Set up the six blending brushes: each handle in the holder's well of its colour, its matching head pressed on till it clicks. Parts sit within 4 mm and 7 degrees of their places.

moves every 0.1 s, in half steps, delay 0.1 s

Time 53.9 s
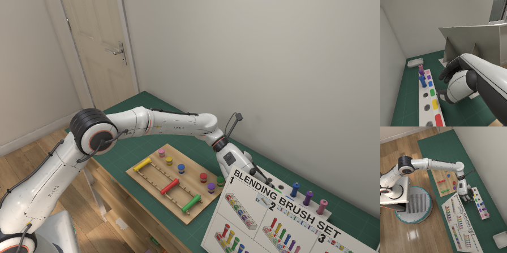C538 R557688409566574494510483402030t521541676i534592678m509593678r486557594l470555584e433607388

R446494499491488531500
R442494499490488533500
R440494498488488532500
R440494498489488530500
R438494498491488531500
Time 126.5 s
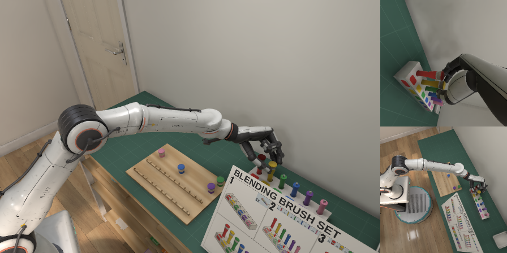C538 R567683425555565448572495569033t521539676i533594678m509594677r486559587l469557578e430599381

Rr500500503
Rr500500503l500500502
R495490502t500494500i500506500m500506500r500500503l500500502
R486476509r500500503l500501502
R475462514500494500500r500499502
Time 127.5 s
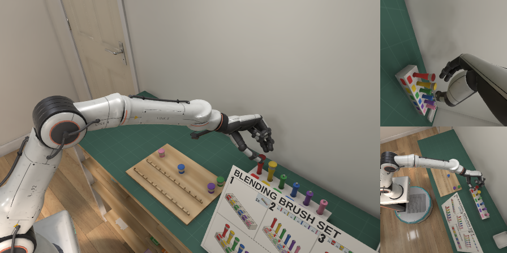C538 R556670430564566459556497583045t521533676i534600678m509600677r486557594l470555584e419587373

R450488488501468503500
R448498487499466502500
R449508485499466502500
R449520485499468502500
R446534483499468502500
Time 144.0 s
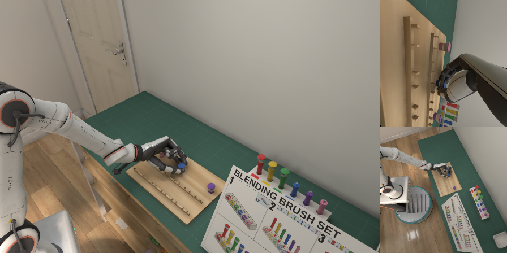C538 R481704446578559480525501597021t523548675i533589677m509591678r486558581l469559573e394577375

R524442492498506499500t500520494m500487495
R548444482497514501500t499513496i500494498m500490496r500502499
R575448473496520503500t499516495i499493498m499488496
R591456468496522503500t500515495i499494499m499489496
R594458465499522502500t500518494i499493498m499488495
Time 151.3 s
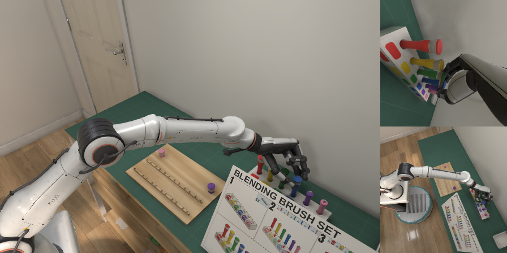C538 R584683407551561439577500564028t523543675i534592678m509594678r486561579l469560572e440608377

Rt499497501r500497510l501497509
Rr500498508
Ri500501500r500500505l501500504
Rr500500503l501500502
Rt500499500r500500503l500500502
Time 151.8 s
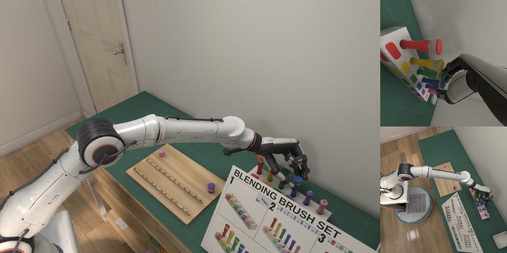C538 R584683407551561439577500564033t522540677i534594678m509594678r486558590l469556581e440608377

R497496501t500497500i500503500m500503500l501499503
R492486507t500493500i500506500m500506500r500500502l500500502
R484474514r500499502l501500502
R471460521
R459454524501496498500
R438448524501492498500
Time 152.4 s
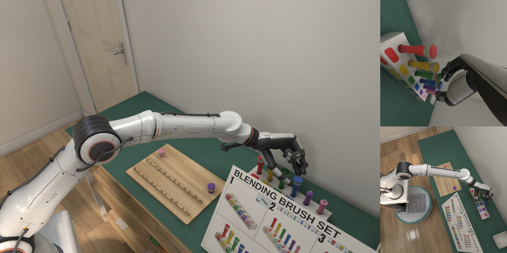C538 R580677411551561439576500564046t522533677i534600678m509600678r486557594l470556585e435602378

R419452522501492498500
R405466519501490498500
R398486515499488497500
R399508513498490499500
R403524513498492504500
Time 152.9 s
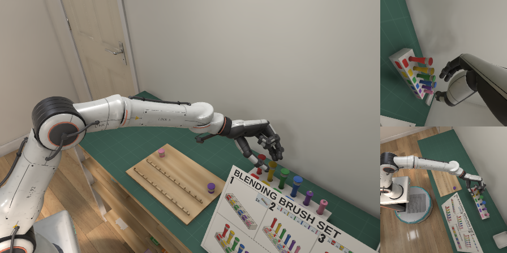C538 R559668416559559445570497572046t522533677i534600678m509600678r486557594l470556585e419587373

R403534513497492505500
R401538512495492504500
R404542512496492503500
R406544512498492504500
R405544510498492504500
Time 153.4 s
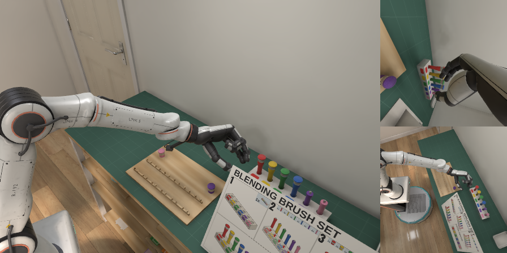C538 R533676421564558450562499578046t522533677i534600678m509600678r486557594l470556585e406579370

R407544506498490504500
R415544504499488502500
R426542505499488502500
R443540502499488502500
R459538497501490503500
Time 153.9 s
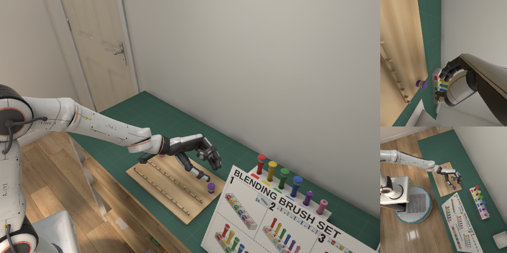C538 R509688424569558457553500585046t522533677i534600678m509600678r486557594l470556585e397576367

R483532494
R500524491
R505514494
hold
hold
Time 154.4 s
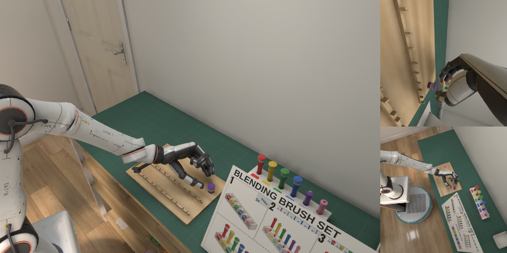C538 R505695423570559460550500587046t522533677i534600678m509600678r486557594l470556585e398576368

hold
hold
hold
R501496498
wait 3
R508510493
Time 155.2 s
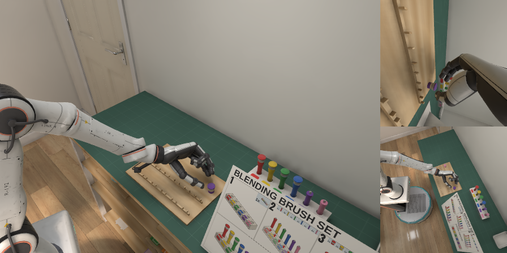C538 R505695423570559460550501587046t522533677i534600678m509600678r486557594l470556585e398576368

R515522488
R521530486
R521530486499498497500t500502500i500498500m500498500
R514524489t500505499i500499500m500498499r500500499l500500499
R509516491t500502500m500499500r499500500l500499500
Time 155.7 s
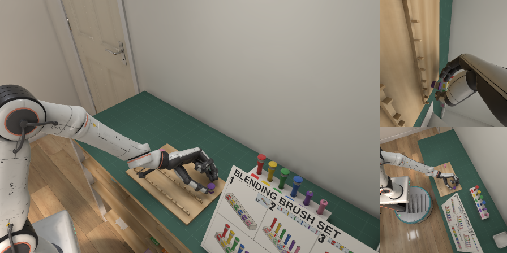C538 R509701421570559460549501587046t522533677i534600678m509600678r486557594l470556585e403579371

R503506495i500499500
hold
hold
Rt500502500i500499500m500497500r500501500
Rt500508500i500493500m500491500
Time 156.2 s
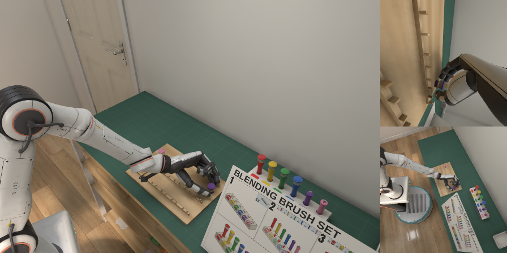C538 R511704420571558460549501587042t522535677i534598678m509598678r485557594l470555585e405580372

Rt500512500i500489500m500488500
Rt500511500i500489500m500488500
Rt500509500i500494500m500494500
Rt500504499i500499500m500497499
Rt501514495i499495498m500494496r500500497l501501497
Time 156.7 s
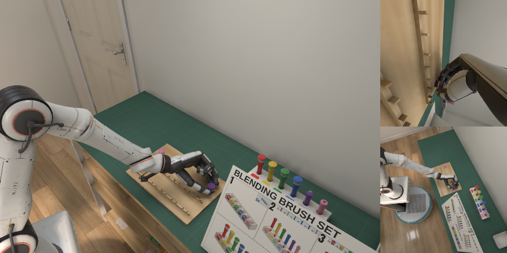C538 R510704420571558460549501587023t522544678i534588678m509588679r485557594l470555585e405580372

Rt502524491i498490496m499489494r500500496l501501496
Rt502526491i498488496m499487494r500500496
Rt502526491i498487496m499486494r500500496l501501496
Rr500500496
Rr500501496l501501497
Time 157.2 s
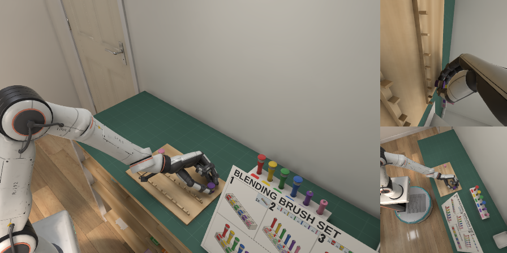C538 R510704420571558460549501587020t522546676i534587678m508587678r486557588l470557580e405580372

Rr500501496l500501497
R501496498
R501482498r500501496l500501497
R501464498
R513450496500504500500r500501496l500501497
R534440491500510500500
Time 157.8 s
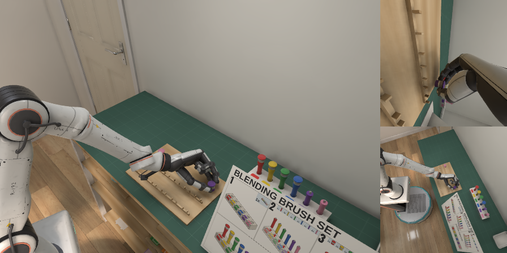C538 R511700420571558460549501587020t521546676i534587678m508587678r486558582l469558575e403578370

R562442485499518502500r500502498l500501498
R585444479499522502500
R598450476499524502500
R598452476500522500500
R598454476501518498500
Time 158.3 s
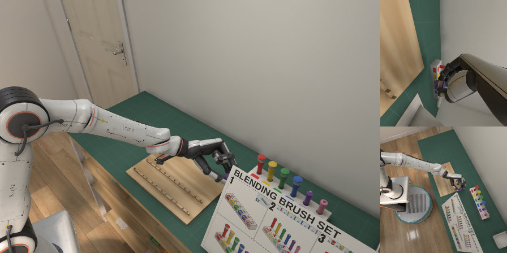C538 R529686415562559448563502578020t521546676i534587678m508587678r486560580l469560572e407579369

R599454474502516496500
R600454471502516496500
R597456469502516496500
R600460468502516496500
R603468470502514496500
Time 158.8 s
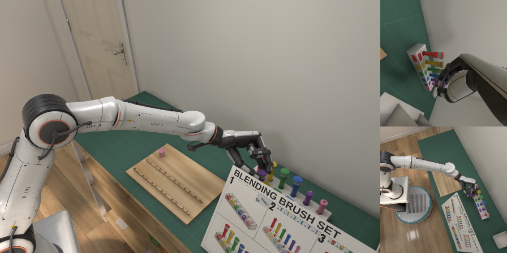C538 R556674408552559439575501566020t521546676i534587678m508588678r486560580l469560572e420587372

R607480472502514496500
R606490473504512497500
R594502474506510496500
R579512478505508496500
R559524481503504495500
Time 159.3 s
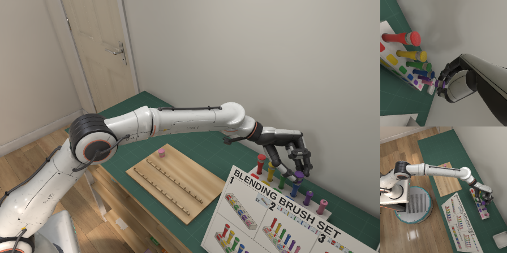C538 R583670400543562435584500555020t521546676i534587678m508588678r486560580l469560572e438605376

R540530484502502496500
R518526491
R505522498
R500512500
hold
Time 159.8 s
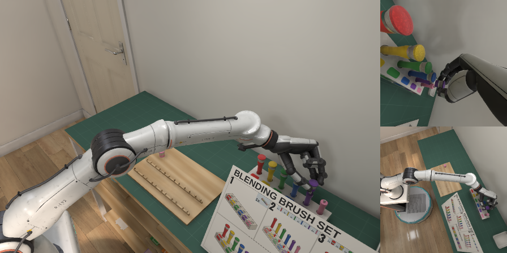C538 R593677398542563434585498553020t521546676i534587678m508588678r486560580l469560572e446616377

R498498499501500498500
hold
hold
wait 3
R496498500
hold
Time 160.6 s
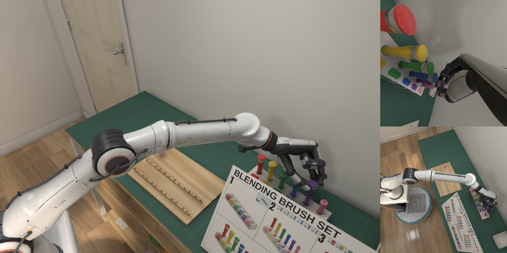C538 R593678398543562435585497553020t521546676i534587678m508588678r486560580l469560572e446616377

hold
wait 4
R499500497
R499506497498500499500
R501510498496500498500
R500510500
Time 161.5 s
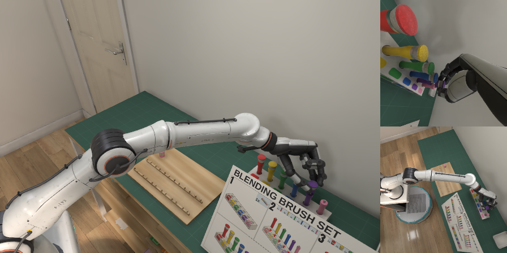C538 R593678397543562434585497553020t521546676i534587678m508588678r486560580l469560572e446616377

R498508499
R496508498
hold
R498502499
hold
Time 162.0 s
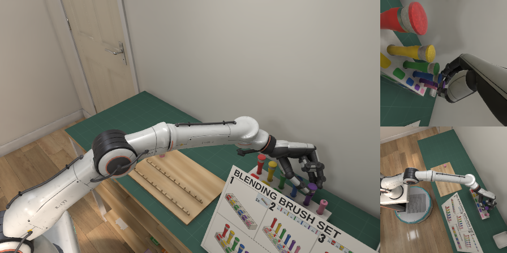C538 R593681398543561433585497553020t521546676i534587678m508588678r486560580l469560572e446617377

hold
R498498499
hold
R499498497t504525492i497487496r499501499
hold
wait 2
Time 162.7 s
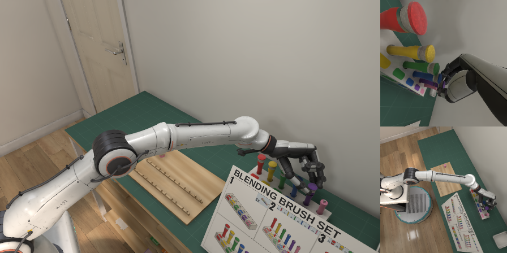C538 R593681398543561434585497553020t521546676i533587678m508587678r486561579l469560572e446617377

R498506499501500498500
R499516497
R499520497
R500520496
R500516496
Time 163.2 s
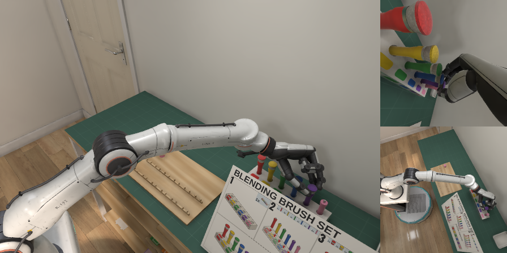C538 R593683398544561434585496553020t520546676i533587678m508587678r486561579l469560572e447617377

hold
R497506496
R496498498
R496498498
hold
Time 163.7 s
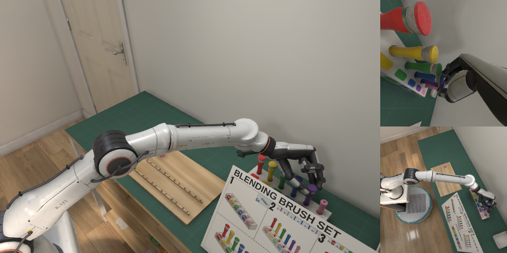C538 R593683398544561434585496553020t521546676i533587678m508587678r486561579l469560572e447617377

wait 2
Rt502513497i499493498m500493498
Rt499500500i500499500m500499500
Rt500499500i500501500m500501500
Rt500499500i500502500m500502500
Rt500499500i500503500m500503500
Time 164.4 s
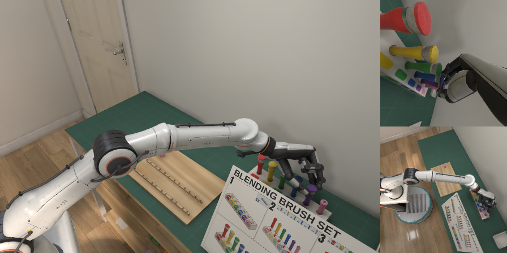C538 R593683398544561434585497553024t521543677i533588678m508588678r486561579l469560572e446617377

Rt500498500i500503500m500503500
Rt501496500i500505500m500505500r500498505l501497503
R498496499m501503500l500498504
Rr500498510l501497508
Rt500499500r500499507l501499504
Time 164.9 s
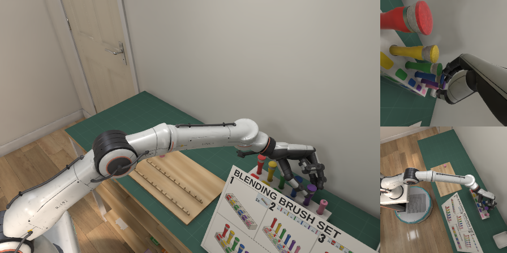C538 R593683397544561434585497553033t521539677i533594678m509594678r486559584l469557576e447617377

Ri501500500r500500505l502497505
Rr500500503l501499504
Rr500500503l501500505
Rl500500502
Rr500499502l500501502
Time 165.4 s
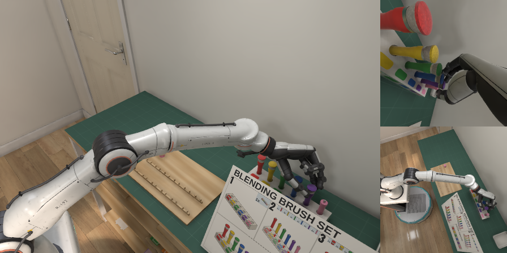C538 R593683398544561434585497553034t521539677i534594678m509594678r486558592l470555584e446617377

R496492503t500495500i500505500m500505500
R490480511t500494500i500506500m500506500
R478468525
R466460539500498500500
R456462551499494502500
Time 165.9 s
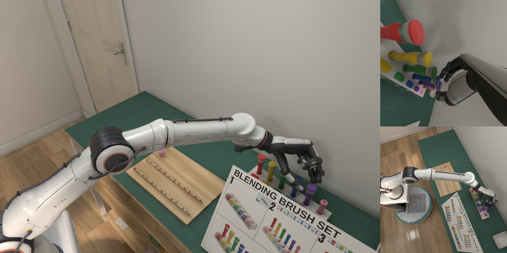C538 R590678402544561434585496553045t521533677i534600678m509599678r486557593l470556585e445615378

R441464562499490502500
R427468568499488502500
R420472569499488502500
R420478564498488504500
R414484562498488504500
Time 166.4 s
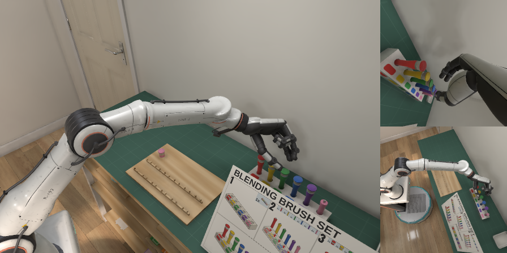C538 R572670420551560438578498562046t521533677i534600678m509600678r486557593l470556585e433602381

R410488557498486504500
R409494555498486504500
R407500549499486502500
R404506547501486503500
R403510545500484504500
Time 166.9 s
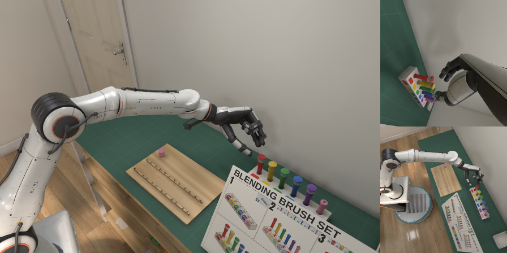C538 R548668436559560445569499573046t521533677i534600678m509600678r486557593l470556585e418590381

R404512543500484504500
R401516539500486504500
R400520537500486504500
R399522534500486504500
R400522532499486506500
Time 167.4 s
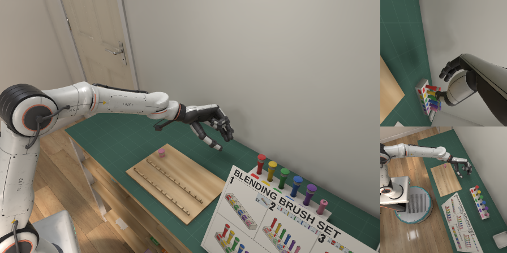C538 R521672448565561455557501582046t521533677i534600678m509600678r486557593l470556585e405582378

R401522530499486506500
R401522530499484506500
R401522530500484504500
R400524529500484504500
R398526528501482503500
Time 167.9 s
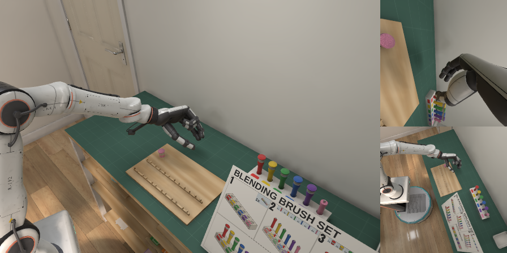C538 R495678457570562465543503590046t521533677i534600678m509600678r486557593l470556585e394577375

R400526529502480501500
R402526528502478501500
R400528528503476504500
R405528523503476504500
R414528519503478504500
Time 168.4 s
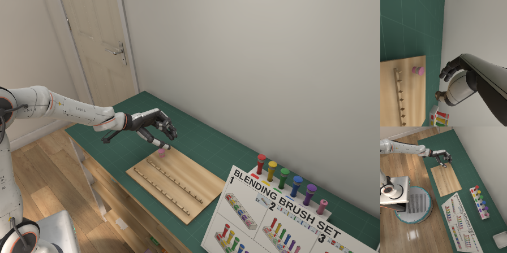C538 R468685466575563481524501597046t521533677i534600678m509600678r486557593l470556585e386575371

R429528515501480503500
R444528509501484503500
R464528504501488503500
R488526501501494503500
R503520499501498503500
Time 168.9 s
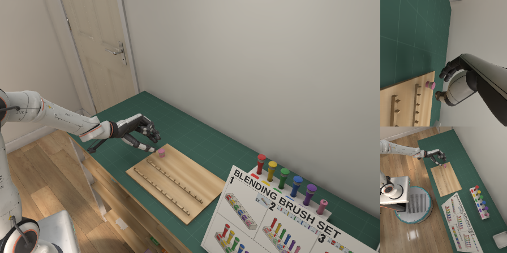C538 R452693470577564493509501600046t521533677i534600678m509600678r486557593l470556585e383574371

hold
hold
hold
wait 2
R504498497
hold
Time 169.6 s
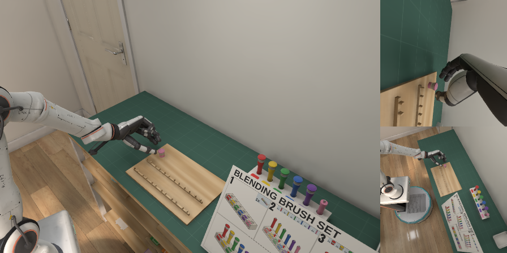C538 R453695470576565493508501600046t521533677i534600678m509600678r486557593l470556585e384575372

hold
hold
R508510497
R517524497
R521532498501498498500
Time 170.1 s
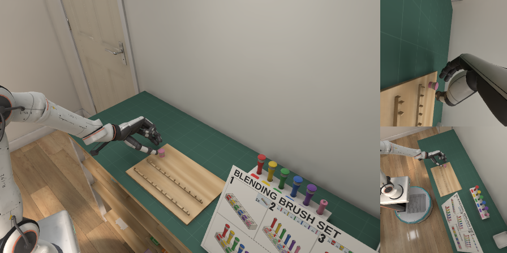C538 R454697470576565493508501600046t521533677i534600678m509600678r486557593l470556585e384575373

R520530497t500502500i500498500m500498500
R516524495
R511514497
R505508496
R501500498
